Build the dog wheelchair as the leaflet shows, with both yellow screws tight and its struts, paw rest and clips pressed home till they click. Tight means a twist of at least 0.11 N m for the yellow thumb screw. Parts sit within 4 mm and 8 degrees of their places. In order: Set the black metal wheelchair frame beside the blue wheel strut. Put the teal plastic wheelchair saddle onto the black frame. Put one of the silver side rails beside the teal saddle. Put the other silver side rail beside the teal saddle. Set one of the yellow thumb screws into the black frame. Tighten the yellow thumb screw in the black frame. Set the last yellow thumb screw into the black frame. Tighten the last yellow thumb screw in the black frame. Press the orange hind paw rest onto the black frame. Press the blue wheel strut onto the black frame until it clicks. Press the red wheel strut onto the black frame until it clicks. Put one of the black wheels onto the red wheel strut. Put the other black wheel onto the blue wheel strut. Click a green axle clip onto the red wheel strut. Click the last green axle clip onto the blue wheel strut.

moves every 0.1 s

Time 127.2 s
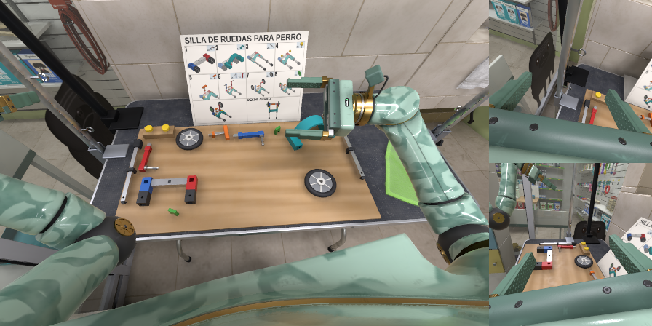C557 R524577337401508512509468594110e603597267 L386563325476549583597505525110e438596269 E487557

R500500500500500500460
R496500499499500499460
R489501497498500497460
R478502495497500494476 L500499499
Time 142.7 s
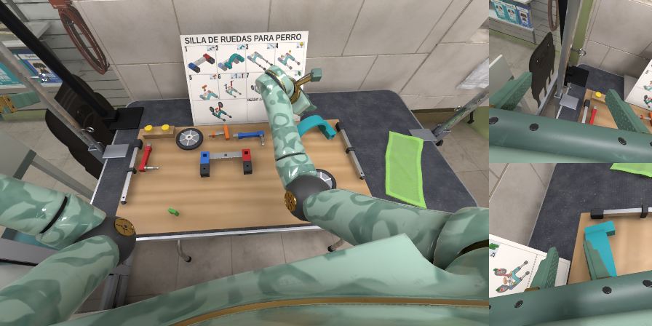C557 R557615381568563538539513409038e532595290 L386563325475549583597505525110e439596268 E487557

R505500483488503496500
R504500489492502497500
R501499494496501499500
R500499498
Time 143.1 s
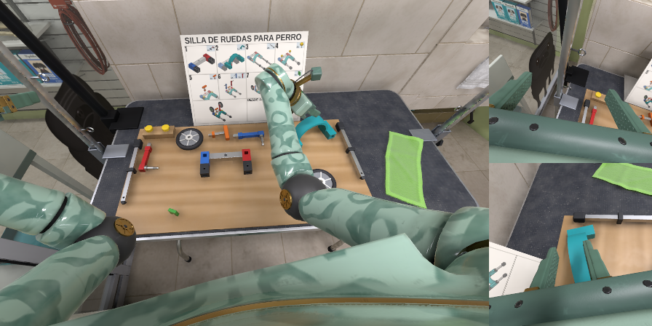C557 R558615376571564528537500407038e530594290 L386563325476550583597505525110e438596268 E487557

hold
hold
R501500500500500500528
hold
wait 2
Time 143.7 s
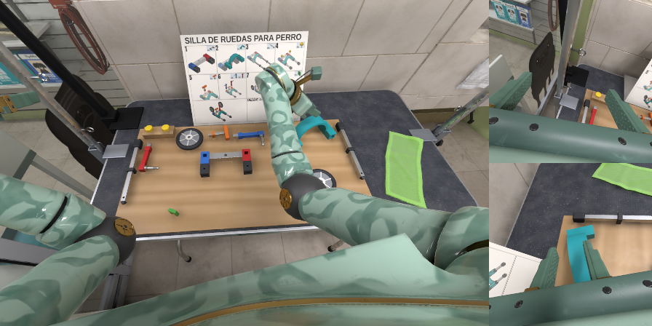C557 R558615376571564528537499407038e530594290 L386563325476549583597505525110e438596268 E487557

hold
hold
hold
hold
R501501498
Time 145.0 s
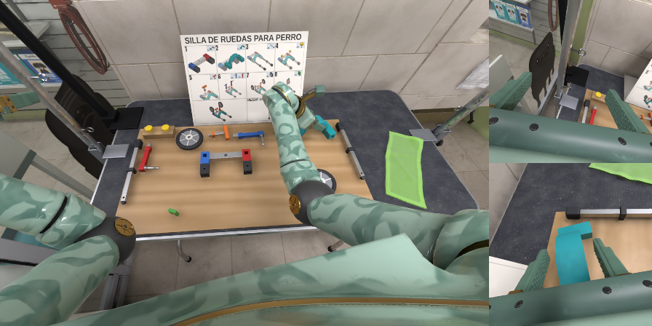C557 R564628375572564527535500406066e535597288 L386563325476550583597505525110e438596268 E487557

R501502500
hold
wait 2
R500500499500500500460
R500500499500500500460
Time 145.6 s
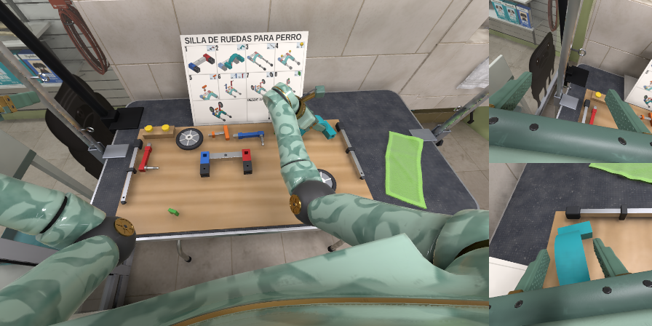C557 R564628375572564527535500406061e536597288 L386563325476549583597505525110e438596268 E487557

R500499500500500500460
R500499500500500500490
R500499500500500500490
R500499499500500500490
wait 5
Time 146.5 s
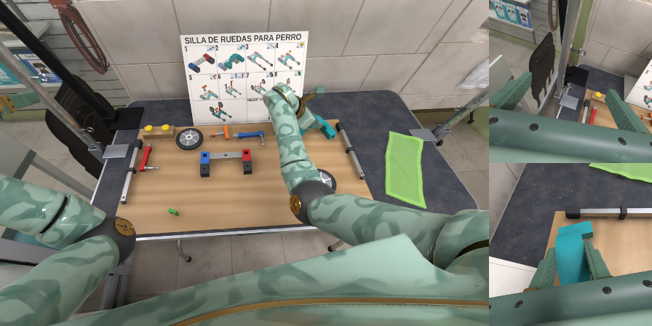C557 R564628375572564527535500406040e536597288 L386563325476550583597505525110e438596268 E487557

R500494500
R500487500501500500500
R499480501503500499500
R499476502507499498500e502503497
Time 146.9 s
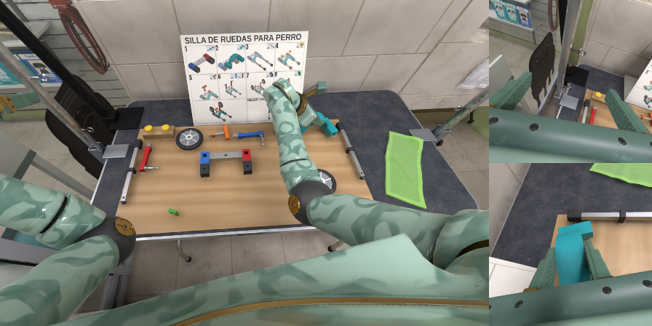C557 R564623375572563528536502407040e535597288 L386563325476549583597505525110e438596268 E487557

R498476504511498496500e506507493
R497478505515497495500
R496479506517496495500
R495480505518496495500
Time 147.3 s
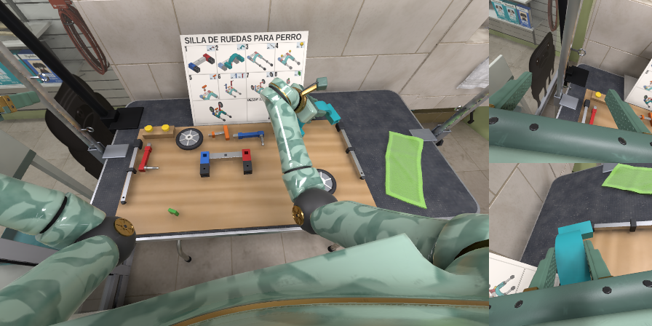C557 R563614377574551544540518410040e538601284 L386563325476550583597505525110e438596268 E487557

R494481504518495495500
R493481504517495495500
R493480504517494495500
R492480503517493495500
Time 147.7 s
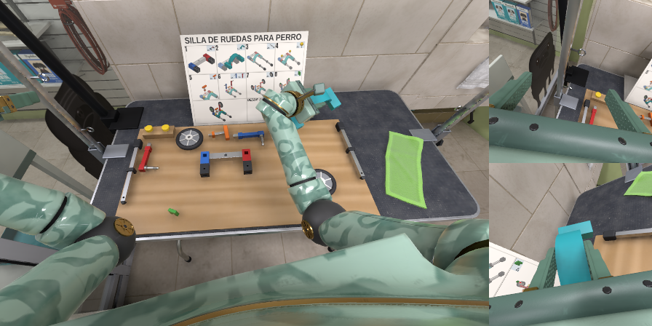C557 R560605379573532561549537421040e543605280 L386563325476550583597505525110e438596268 E487557

R491480502517492495500
R489480502517492495500
R488481501516491494500
R487481500515491494500
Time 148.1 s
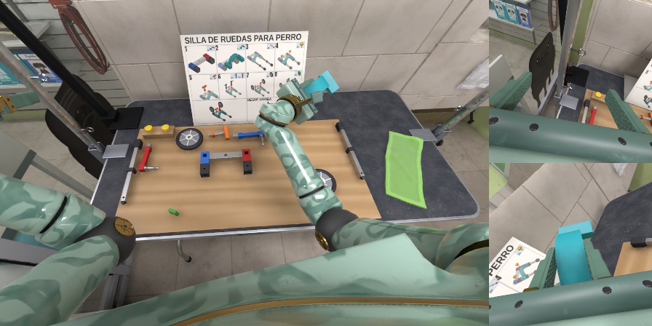C557 R555597380566510575561550439040e551607276 L386563325476550583597505525110e438596268 E487557

R486481499515490494500
R486481498515490494500
R485482497515489494500
R483482496514488494500
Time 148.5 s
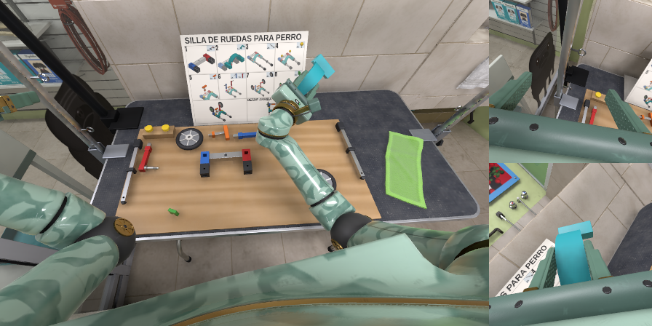C557 R548589380553487584574555462040e559609275 L386563325476550583597505525110e438596268 E487557

R482483495513488494500
R481484494513487493500
R480485493512487493500
R480486493511487493500
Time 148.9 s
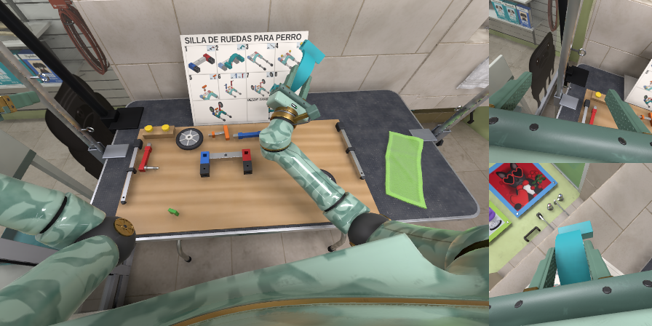C557 R540582377534466588584553487040e568608275 L386563325476550583597505525110e438596268 E487557

R479487492511486492500
R478488490510485492500
R477489489509485492500
R477490489509486491500
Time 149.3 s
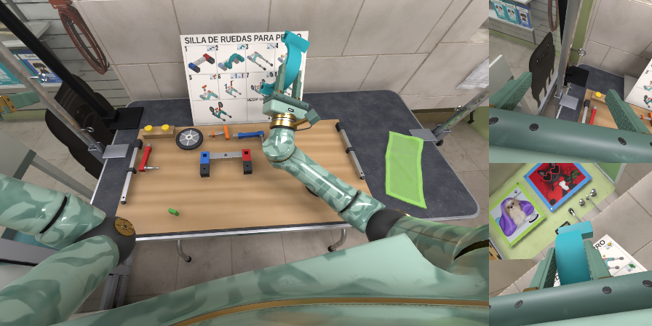C557 R530577373510451587590542513040e577606277 L386563325476549583597505525110e438596268 E487557

R477492488508485491500
R476494488507485490500
R476495487507485490500
R476496486506485490500
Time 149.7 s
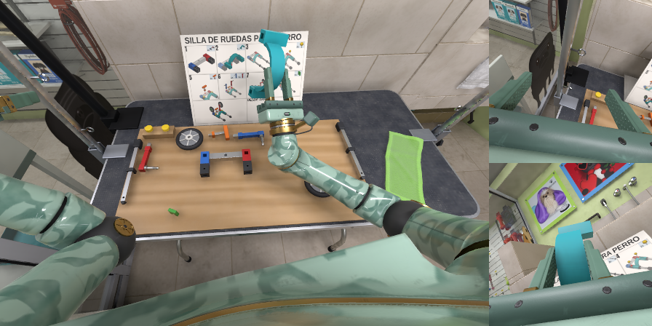C557 R520575368484442580589527537040e585602280 L386563325476549583597505525110e438596268 E487557

R477498485505485490500
R477501484504485489500
R477502484503485488500
R477503483503485488500
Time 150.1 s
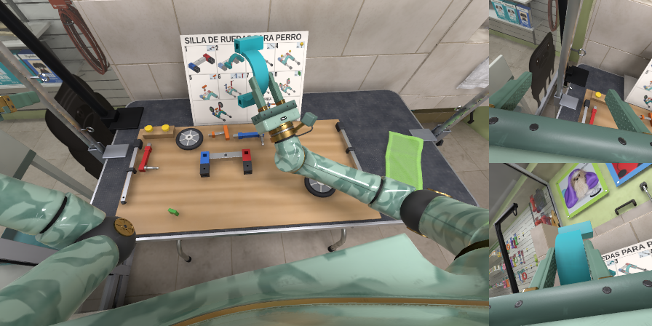C557 R509576362457443571581510557040e592596284 L386563325476549583597505525110e438596268 E487557

R477505483502485488500
R478507482501485488500
R479508482501485488500
R480509482500486487500
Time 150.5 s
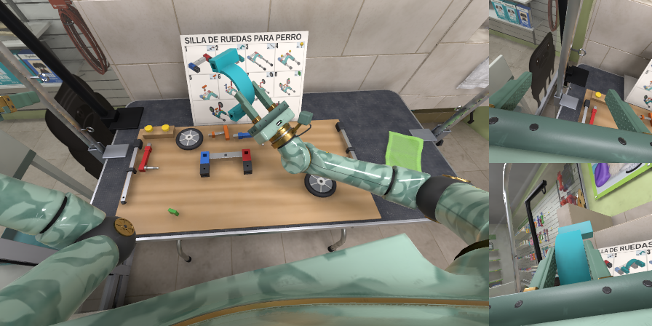C557 R500579354434452557567496574040e598590288 L386563325476549583597505525110e438596268 E487557

R481511482499487486500
R483512481499487486500
R484513481498487486500
R485515481498487486500
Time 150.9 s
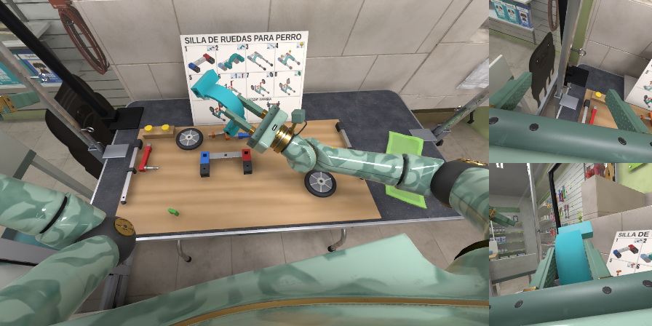C557 R492585346415469544550486586040e601583293 L386563325475549583597505525110e438596268 E487557

R486516481497488485500
R487517481497489485500
R489517481497489484500
R491518481496490484500
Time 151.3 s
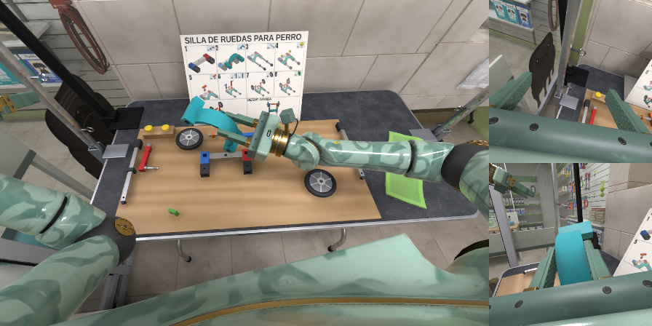C557 R487593338405492529530481593040e603575298 L386563325475549583597505525110e438596268 E487557

R492519481495491484500
R493520481495491484500
R495520481495491484500
R497520482495492483500
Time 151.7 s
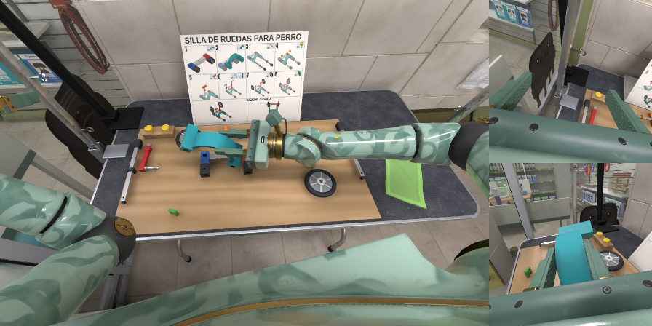C557 R484602330403517516514484598040e602567304 L386563325475549583597505525110e438596268 E487557

R499521482495493483500
R500521482494494483500
R501521482494494482500
R503521482494495482500
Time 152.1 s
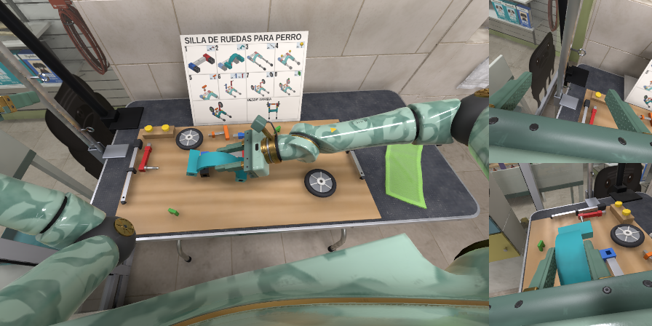C557 R484611323410542505501491600040e598558311 L386563325475549583597505525110e438596268 E487557

R503520483495496483500
R504519485495496484500
R504514488496497488500
R503509492497498492500
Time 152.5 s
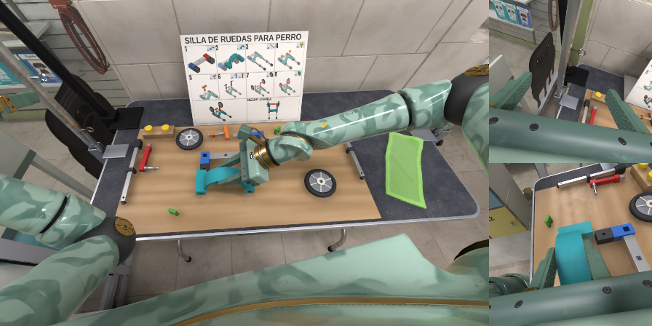C557 R485619317421561497495499600040e592553315 L386563325475549583597505525110e439596268 E487557

hold
R500500499
hold
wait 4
R499499499
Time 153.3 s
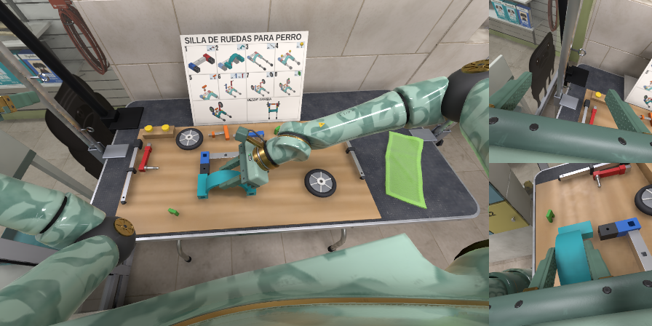C557 R485620316423564495494500600040e591552316 L386563325476549583597505525110e438596268 E487557

hold
hold
hold
R500503502
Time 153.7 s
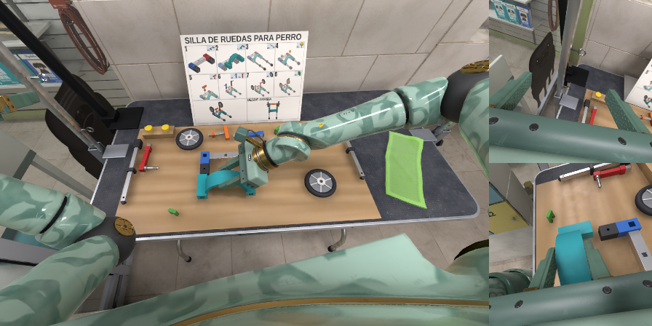C557 R485620316423564495494500600040e591552316 L386563325476549583597505525110e438596268 E487557

R499507505
R499511507e491498504
R499514508e489498505
R499512507501500499500e490498505
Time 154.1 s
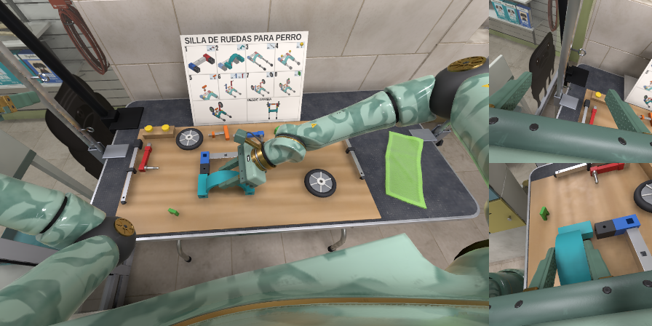C557 R485625318423564495494500600040e587552317 L386563325476549583597505525110e438596268 E487557

R500509506e492498504
R500506504e494498502
R501504502e496499501
hold
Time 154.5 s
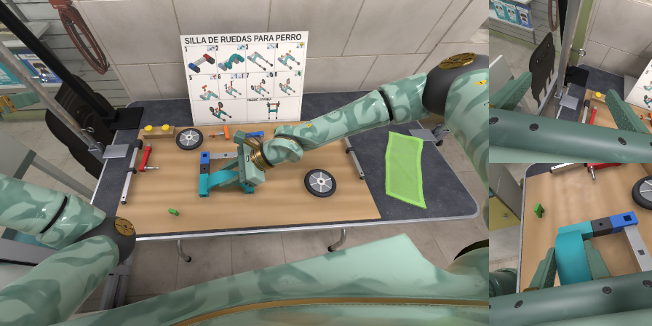C557 R484628320424564495494500600040e585551319 L386563325475549583597505525110e438596268 E487557

hold
hold
R500501500500500500520 L503504503498501499460
R500500500 L506511508495502498460
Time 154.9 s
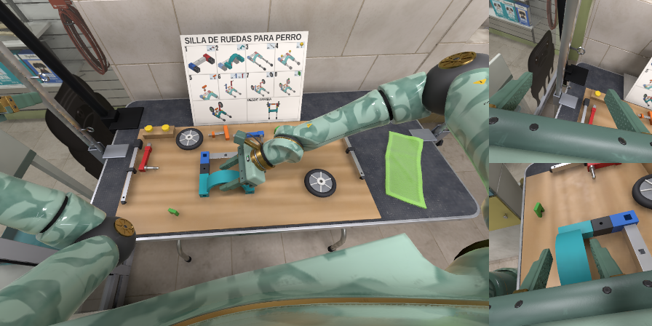C557 R485628320424564495494500600060e584551319 L387564326477552582597505524093e438596269 E487557

R502495501 L510522514491503496460
R504489500 L513532518488504495460
R507480500e515492496 L516539520486504495460
R510473500e522491493 L517543519485504495487
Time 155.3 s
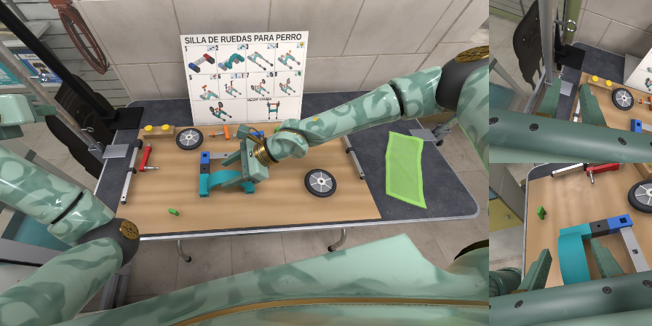C557 R487622321424564495494500600060e588548318 L393579334485567572598502518026e440597268 E487557

R515469501e525488491 L518545517485504495500
R519469503e526485489 L517546515486504496500
R526476505 L517546513486503497500e501504494
R530484506 L516547511486503498500e498505493
